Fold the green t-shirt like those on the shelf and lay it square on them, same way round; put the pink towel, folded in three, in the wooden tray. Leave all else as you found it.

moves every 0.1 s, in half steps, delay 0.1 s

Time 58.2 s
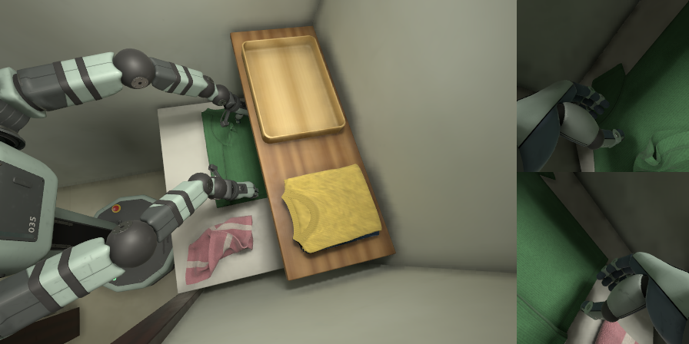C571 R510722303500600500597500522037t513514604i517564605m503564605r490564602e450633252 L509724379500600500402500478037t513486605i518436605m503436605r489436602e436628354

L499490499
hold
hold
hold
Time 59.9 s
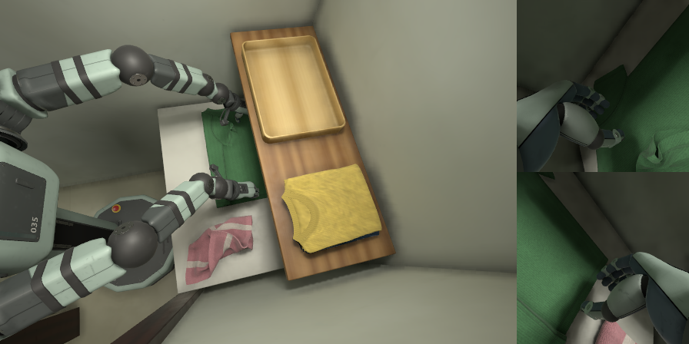C571 R510722303500600500597500522037t513514604i517564605m503564605r490564602e450634252 L509722379500600500402500478037t513486605i518436605m503436605r489436602e435627355

R497496497e503508497 L497496497e500508500
Re503508497 Le500508500
Re501510499 Le499508499
Re501510499 Le497510500
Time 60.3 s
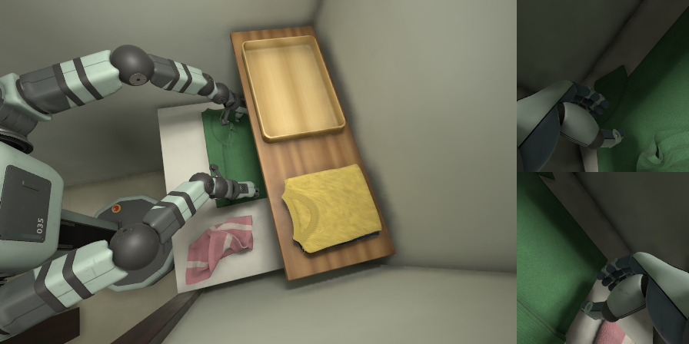C571 R510722303500600500597500522037t513514604i517564605m503564605r490564602e451635251 L509722379500600500402500478037t513486605i518436605m503436605r489436602e435627355

Re503512497 Le497510497
Re501512496 Le496512499
Re500512497 Le496512499
Re500514497 Le496514499
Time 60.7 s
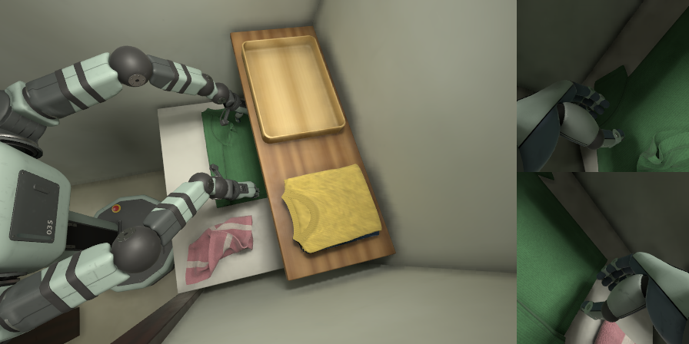C571 R510722303500600500597500522037t513514604i517564605m503564605r490564602e452636250 L509722379500600500402500478037t513486605i518436605m503436605r489436602e434627354

Re500516497 Le496514499
Re498518496 Le496516499
Re498518496 L499496499e494516497
Re497518497 Le494518497
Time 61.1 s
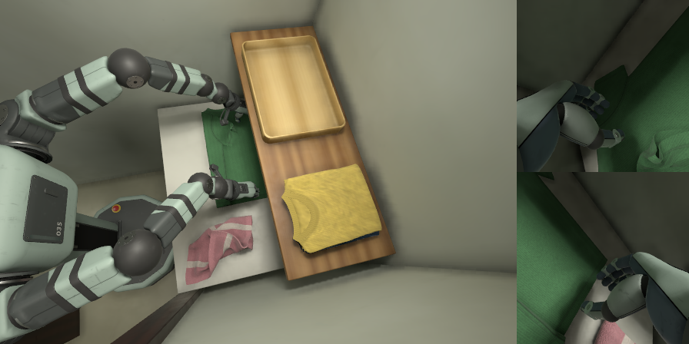C571 R510722303500600500597500522037t513514604i517564605m503564605r490564602e452638248 L509722379500600500402500478037t513486605i518436605m503436605r489436602e433629354

Re497518497 Le494518497
Re496518499 Le494518497
Re496518499 Le494518497
Re496520499 Le494520497
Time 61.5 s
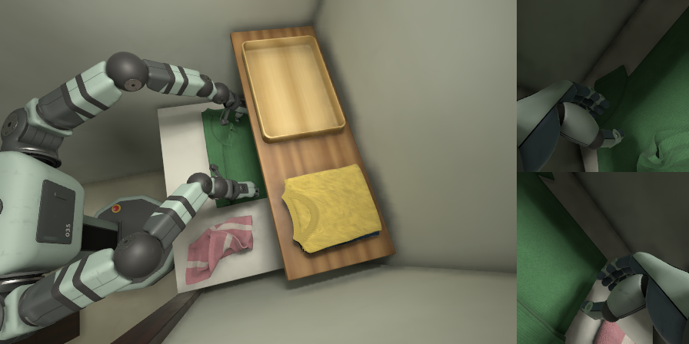C571 R510722303500600500597500522037t513514604i517564605m503564605r490564602e451642247 L509722379500600500402500478037t513486605i518436605m503436605r489436602e431632353

Re496520499 Le493522496
Re494522500 Le493522496
Re494522500 Le493524496
Re493524499 Le493524496
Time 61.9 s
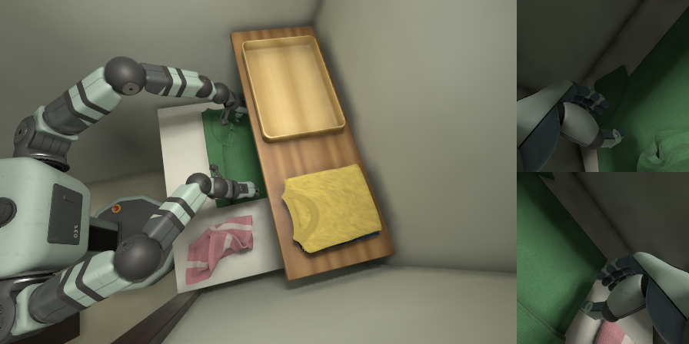C571 R510722303500600500597500522037t513514604i517564605m503564605r490564602e450644246 L509722379500600500402500478037t513486605i518436605m503436605r489436602e429634353

Re493524499 L500498497e493526496
Re493524502 Le493526496
Re493524502 L499498499e493526496
Re493524502 Le493526496
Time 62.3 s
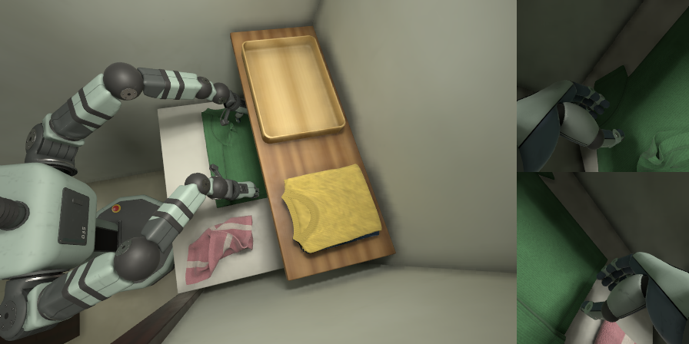C571 R510722303500600500597500523037t513514604i517564605m503564605r490564602e449648245 L509722379500600500402500478037t513486605i518436605m503436605r489436602e426639352

R498500496e493526502 Le493526496
Re492524503 Le494526497
Re493522505 Le494524497
Re496520504 L499500499e497520497
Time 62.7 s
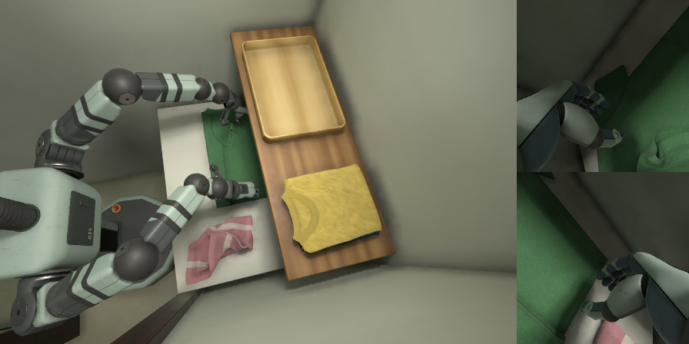C571 R510722303500600500597500522037t513514604i517564605m503564605r490564602e446653245 L509722379500600500402500478037t513486605i518436605m503436605r489436602e423644351

Re496518504 Le499518499
hold
Re497514506 Le500514500
hold
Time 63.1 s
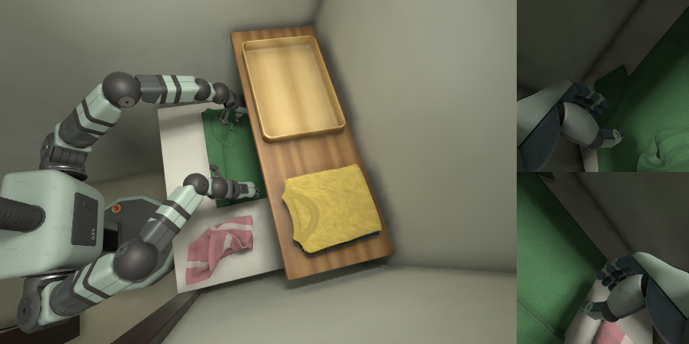C571 R510722303500600500597500522037t513514604i517564605m503564605r490564602e446655245 L509722379500600500402500478037t513486605i518436605m503436605r489436602e423646351

hold
Re499508504 Le503508500
hold
hold
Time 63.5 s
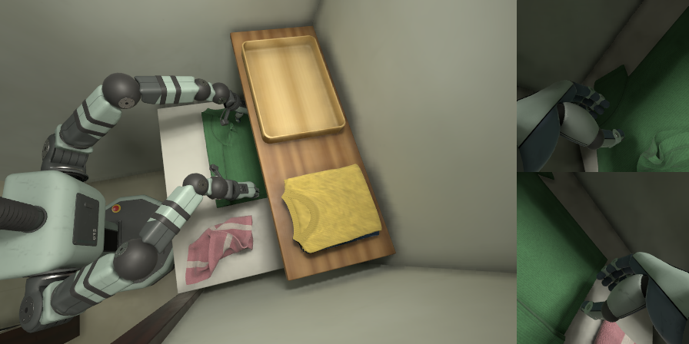C571 R510722303500600500597500523037t513514604i517564605m503564605r490564602e445656245 L509722379500600500402500478037t513486605i518436605m503436605r489436602e422647350

hold
hold
B501500500
B509501500
B521502500
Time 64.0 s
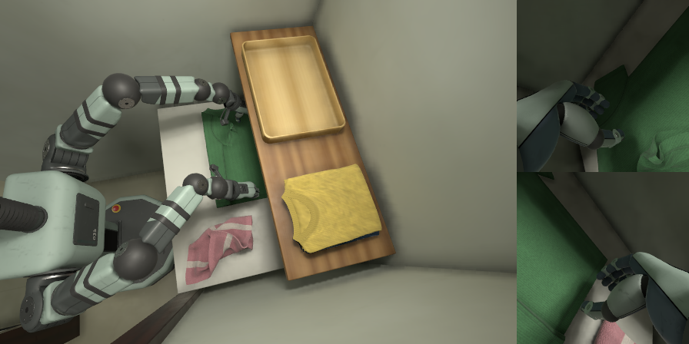C571 R510722303500600500597500523037t513514604i517564605m503564605r490564602e446656245 L509722379500600500402500478037t513486605i518436605m503436605r489436602e424647351

R503504500500502500500 B532504500
B536504500
B533504500
L493494496 B523502500
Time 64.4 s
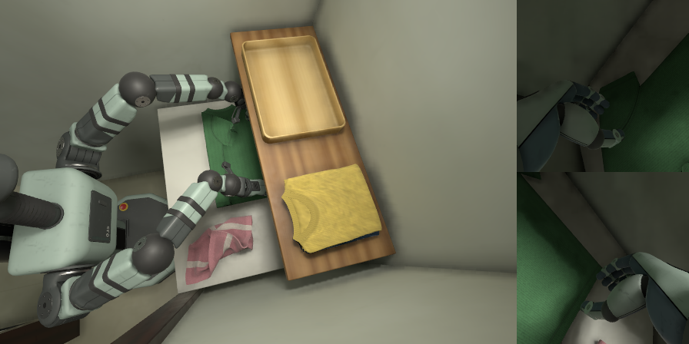C571 R524723307500600499598500522037t513514604i517564605m503564605r490564602e460656249 L523723383500600500402500478037t513486605i518436605m503436605r489436602e438647354

B510501500
hold
hold
hold
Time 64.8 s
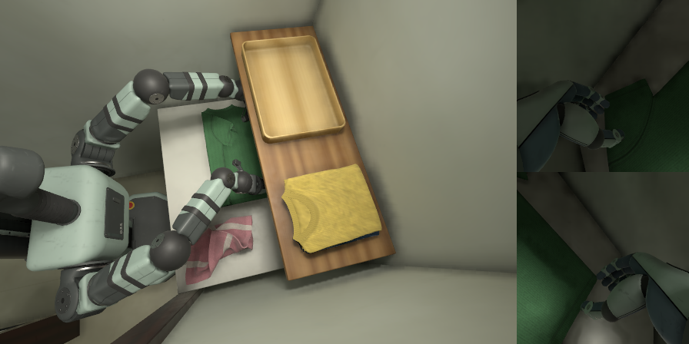C571 R528722308500600500598500522037t513514604i517564605m503564605r490564602e463656249 L527722384500600500402500478037t513486605i518436605m503436605r489436602e440646355

hold
hold
hold
hold
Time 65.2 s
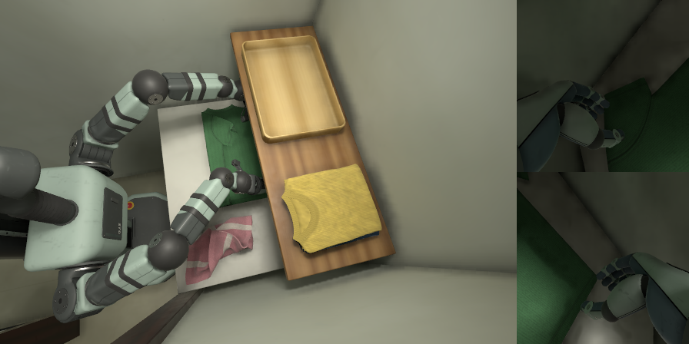C571 R528723308500600500598500522037t513514604i517564605m503564605r490564602e462656250 L527722384500600500402500478037t513486605i518436605m503436605r489436602e440647355

hold
hold
R501504499t500502500i500499500m500499500r500498500 L503504500m500499500
R506510500501500499500t500501500r500497500 L507510501501500499500
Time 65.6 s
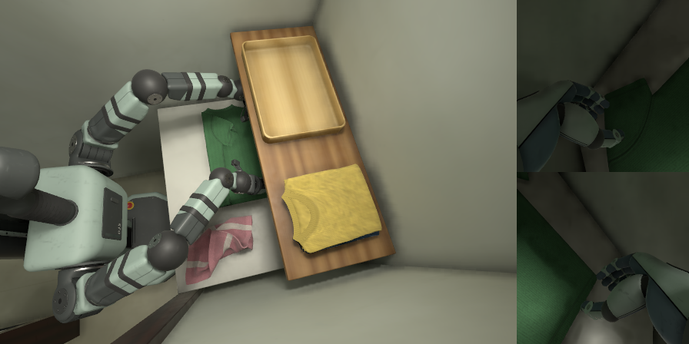C571 R528722308500600500598500522037t513514604i517564605m503564605r490564602e462656250 L526722384500600500402500478037t513486605i518436605m503436605r489436602e440647355

R511516499501500496500t500505499i500498500 L511514502501500496500
R516520501501500496500t500501500i500500501r500499500 L517518505
R521522500501498496500 L523522507501500496500
R524522500503498494500t500505500i500497500m500498500 L529524510503498494500
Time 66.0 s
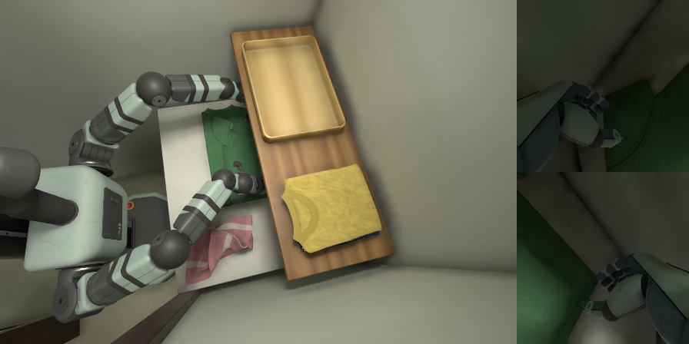C571 R530726308502600500598498522033t513517604i517563605m503563605r490561602e464659251 L530725385502600500402502478038t513486605i518436605m503435605r489436602e442650356

R526520501t499500500i500498499m500499500 L533522511
R524516503t500502500i500497499 L536516511
R521512503500500500500t500508499i500494499m500498500 L530512511500500500500
R517510502499500501500t500501500i500501500m500501500 L526508510
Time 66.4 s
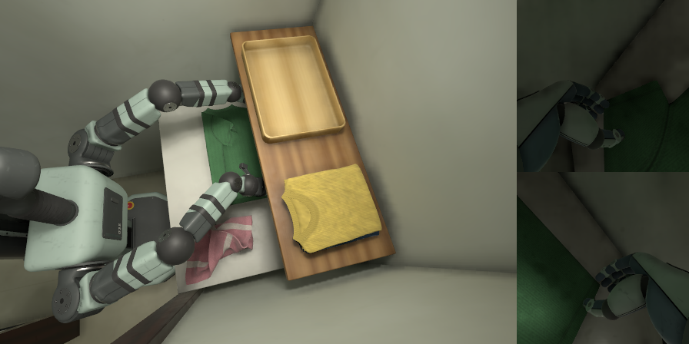C571 R537731310504600501597496523030t513519604i517561605m503562605r490561602e465666254 L538731388504600501403504477038t513486605i518436605m503435605r489436602e448663358

R511504502t500506499i500498500m500498500 L520504505500500500500
R507500501t500495501i500503501m500500501 L514502502
L506498500500500500500
R498500496
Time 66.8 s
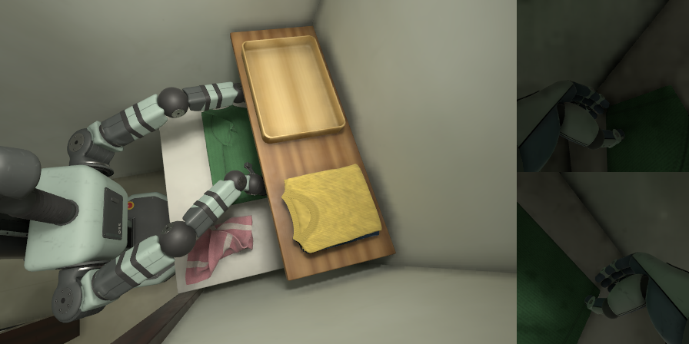C571 R540732310504600501597496522026t513522604i517560605m503561605r490561602e464669257 L543732390503600501403504477038t513486605i518436605m503435605r489436602e450670358

hold
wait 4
R496498496
hold
hold
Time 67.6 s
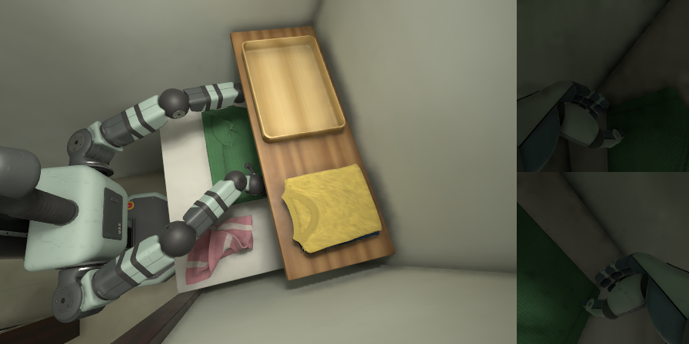C571 R540732310504600500597496522030t513518605i517561606m503561606r490561602e464669257 L543732390503600501403504477038t513486605i518436605m503435605r489436602e450670358

hold
R497506495501500501500 L497504497
R497512495500500503500 L497510497500502503500
R497514495500500503500 L497512497
R497512497 L496512499499500501500
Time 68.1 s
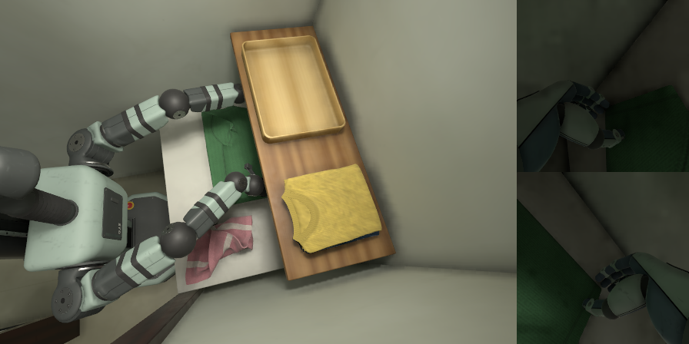C571 R540734310502600501597498522030t513518605i517561606m503561606r490561602e465670257 L543734390502600501402502478038t513486605i518436605m503435605r489436602e451672358

hold
L496500496
hold
hold
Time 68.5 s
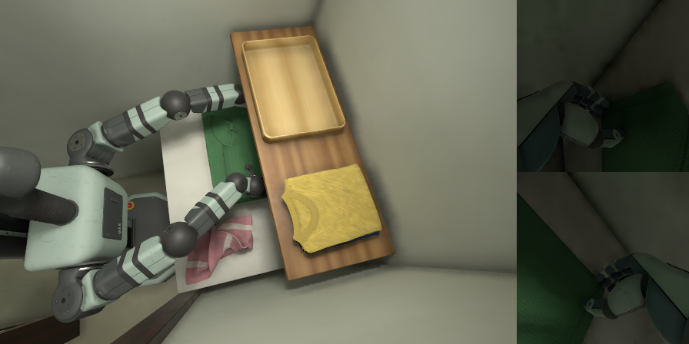C571 R540735310502600501597498522030t513518605i517561606m503561606r490561602e465671257 L543735390502600500402502478038t513486605i518436605m503435605r489436602e451672359

R497500497
R497502497 L497500497
R497504497 L497502497
R497504497 L496504496
R497504497 L496504496
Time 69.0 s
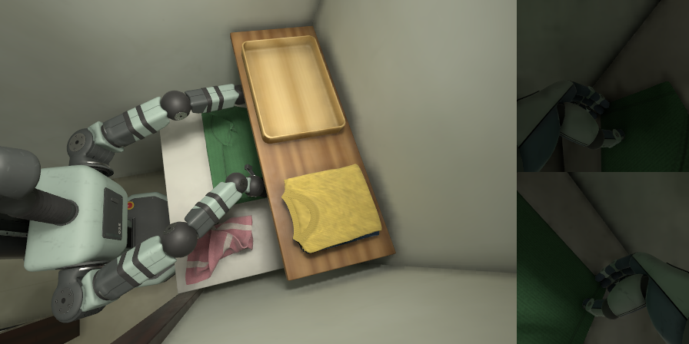C571 R540736310502600501597498522030t513518605i517561606m503561606r490561602e465671257 L543736390502600500402502478038t513486605i518436605m503435605r489436602e451673359

R496504496 L497504497
R498504496
R498504496
R497506497 L496506499i500499500
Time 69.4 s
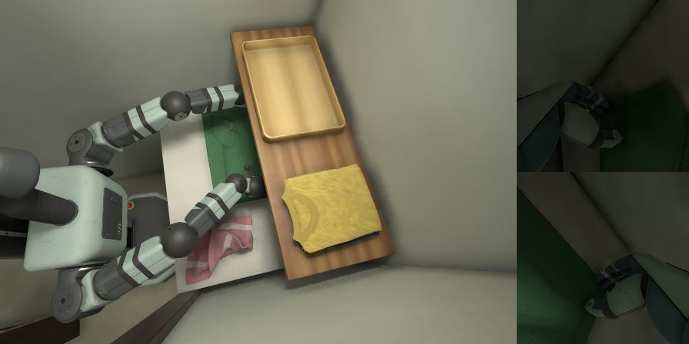C571 R539737310502600501597498522030t513518605i517561606m503561606r490561602e465672257 L543736390502600500402502478037t512486605i517436605m503435605r489436602e451673359

R497506497
Lt501501500
L497506497
Rt499499500
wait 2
Lm500501500
Rm500500499 Lt501502500
Rt499499499
hold
Li501500501
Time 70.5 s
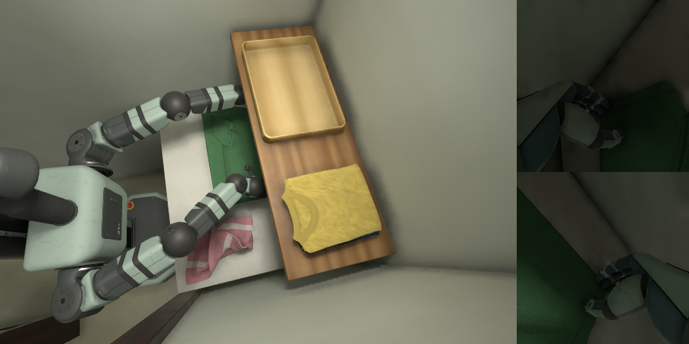C571 R539737310502600501597498522030t513518604i517561606m503561605r490561602e465672257 L542736390502600500402502478037t512485604i517435605m503436605r489436602e451673359

R497506497t500503501i500496500m500497501r500497500 Lt500498500i500503500m500503500r500503500
R496506496i500494500m500496501r500495500 L493506496t500496500i500505500m500505500r500505500
R493506496m500496500 L490506496i500506500r500505500
Rt500504500i500494500m500494500r500495500 L490506496t500496500m500505500r500505500
R493506496t500505500i500494500m500494500r500495500 L491506498i500505500m500505500r500505500
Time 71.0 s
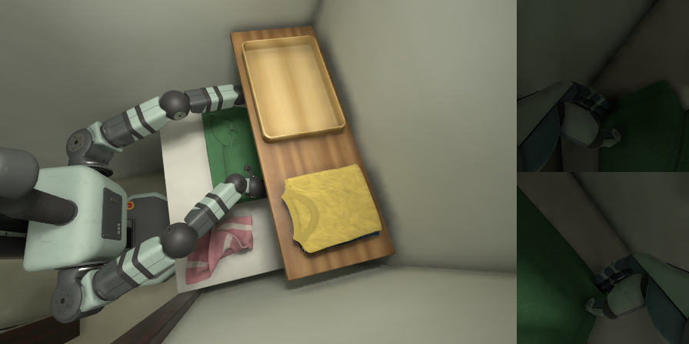C571 R539737310502600501597498522024t513520605i517556606m503558606r490557602e465671256 L542736390502600500402502478031t512483604i518439605m503440605r489440602e451672359

R493506496499500501500i500494500m500495500r500495500 L490506496t501497501i500506500m500505500r500505500
R493506496t500504500i500494500m500494500r500495500 L490506496i500506500m500505500r500505500
Rt500504500i500493500m500494500r500495500 L490506496t500497501i500506500m500505500r500505500
R493506496t500505500i500493500m500494500r500495500 L490508496t500496500i500506500m500505500r500505500
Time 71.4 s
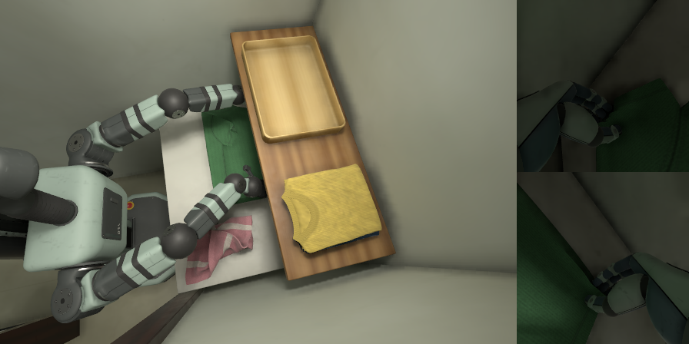C571 R538737309502600501598498522014t513524605i517550606m503551605r490552602e465670256 L541736389503600500402503478021t512478604i518444606m503445605r489445602e450670359

R493506496t500505500i500493499m500494500r500495500 L490508496t500496500i500506500m500505500r500505500
R493506496t500505500i500492498m500494500r500495500 L490506496t500496500i500506500m500505500r500505500
R493506496t499506500i500493498m500494500r500495500 L490506496t500496500i500507499m500505500r500505500
Rt500506500m500494500r500495500 Lt500496500i500507499m500505500r500505500
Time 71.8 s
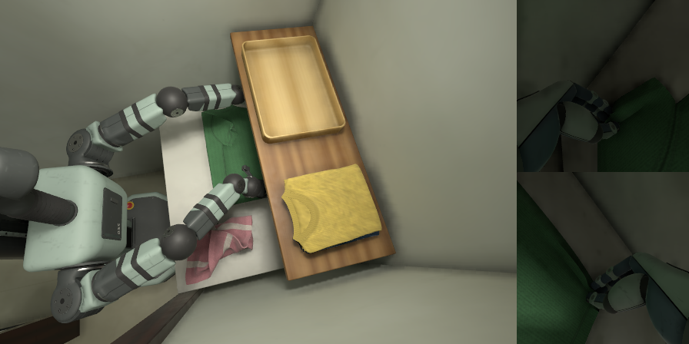C571 R537737309502600501597498522003t513528605i518543606m503544606r490546602e466670255 L539736389503600500402503478010t512473604i518451606m503451605r489451602e450668358

Rt499507499i500497499m500495499r500495500 L494508497t500496500i500506499m500505500r500505500
Rt500508498i499495498m500497498r500495500 Lt500496500i500505500m500505500r500505500
Rt501515495i499490496m501495497 L497506497t500495500i500505499m500505500r500506500
R496506496t502521492i498487494m501493496 Lt500494500i500505499m500506500
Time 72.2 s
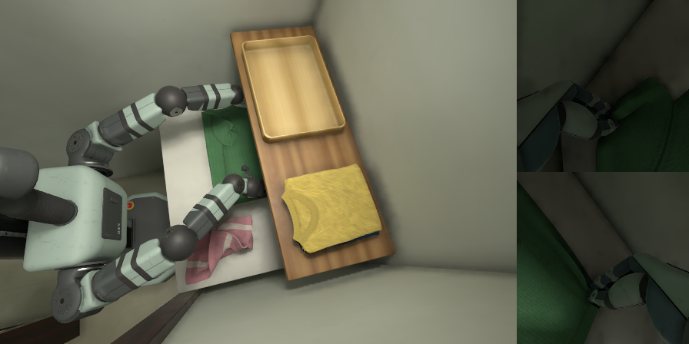C571 R537737309502600501597498522000t513530606i518542605m503541606r490539603e466669255 L539736389503600500402503478001t512470605i518456606m503457606r489458602e449667358

Rt502522491i498487494 Lt500496499i500502499m500502499
R497506497 Lt501489497i499506498m500504498
Lt502481494i498511496m501506497
Lt503477492i498513495m501508497
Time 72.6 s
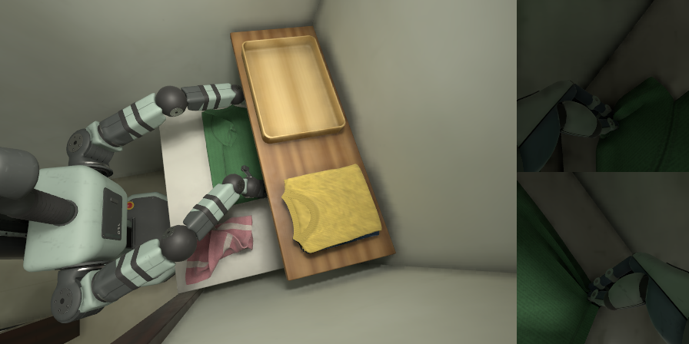C571 R537737309502600501597498522000t513530605i519540605m503540606r490538602e466669255 L539736389502600500402502478000t512470606i518458606m503458606r489462602e449667358

hold
Lt503478491
R497504497500500500500 L494506497t502477491m500508496
L494500497500500500500
R496502496500500497500 L494494497501500496500
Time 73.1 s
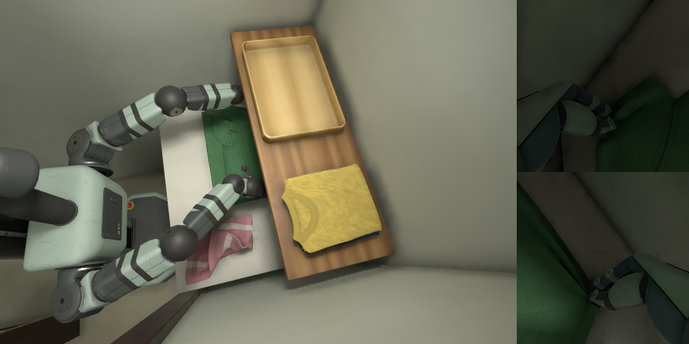C571 R537737309502600501598498522000t513530605i519540605m503540605r490538602e466669254 L538736389502600500402502478000t512470606i519458605m502460606r489462602e449666358

R494498497501500496500 L491486498503500494500i497513494
R493494496503500494500 L490476496502500491500
R494492495501500493500 L491470495502500489500
R494488495501500493500 L488470495502500489500i496510495
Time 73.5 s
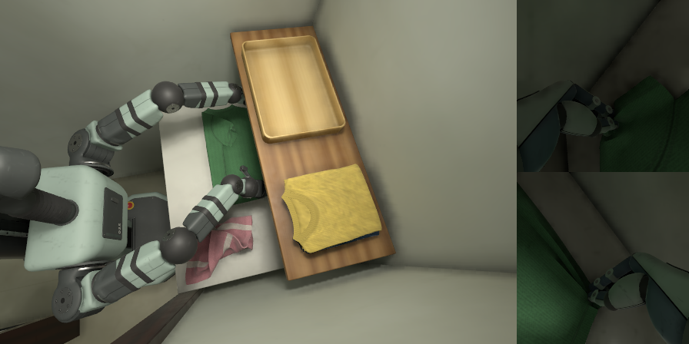C571 R536736309506600501597494522000t512530605i519539604m503540605r490538602e466666252 L537732389509600502403509478000t512469606i521461604m502462605r489462602e446660358

R493488496502498491500 L487470496502500489500
R494490497502500491500 L486470495504498487500t503477491
R494490497502500491500 L486470495504498487500
R493488496502500491500 L483472495504500490500i498511495
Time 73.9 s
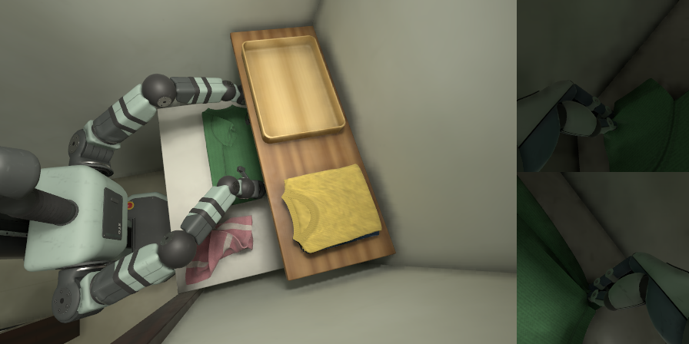C571 R535734309512599503597487522000t512530605i519539604m503540605r490538602e466664250 L535726388518598504404518478000t510469605i518460605m502461606r489462602e442652358

R491490495501500493500 L481474494502500491500
R491492495501500493500 L481474494502500491500
R493490496502500491500 L478476494501500493500
R493490496504500493500 L477478493501500493500
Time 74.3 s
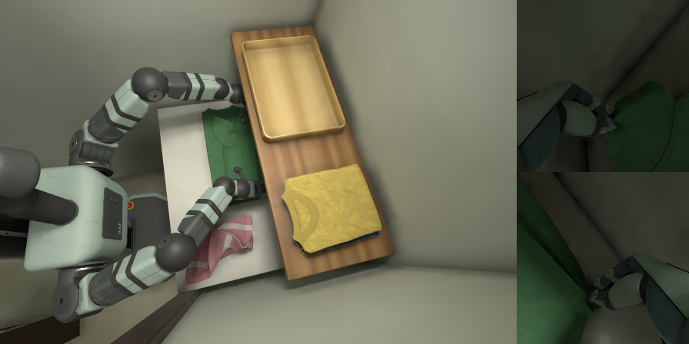C571 R534732308518598504596481522000t512530605i519539604m503540605r490538602e466661248 L531721387524597505406525478000t511469606i519461604m502461606r489462602e438646358

R491492495503500494500 L477478493503500494500
R490494496501500493500 L477480493503500494500
R490494496501500493500 L475480491501500493500
R491494498503500494500 L474482493501500493500
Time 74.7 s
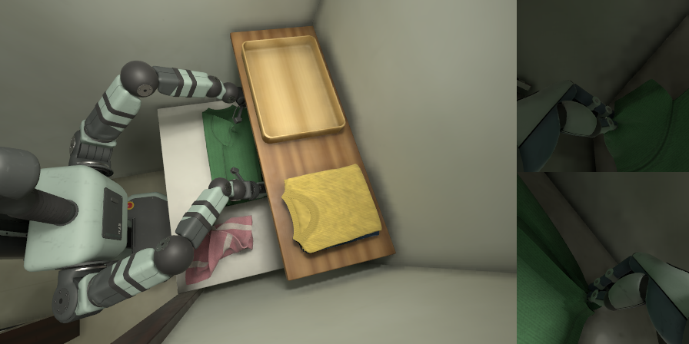C571 R533730308523597505595476522000t512530605i519539604m503540605r490538602e465659247 L527717386529595507407530478000t511469606i519461604m502461606r489462602e433641357

R493494496501500496500 L477486493503500494500
R494496495501500496500 L483490492
R496496496 L488492495500500497500
R497498497500500497500 L493494496
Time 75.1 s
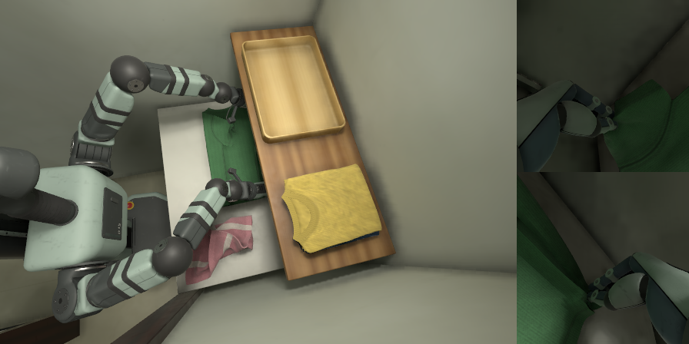C571 R532730308526596506594473522000t512530605i519539604m503540605r490538602e465658246 L523714385532595508408533479000t511469606i519461604m502461606r489462602e430638357

L494496497
hold
hold
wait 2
R496496499 L494494497
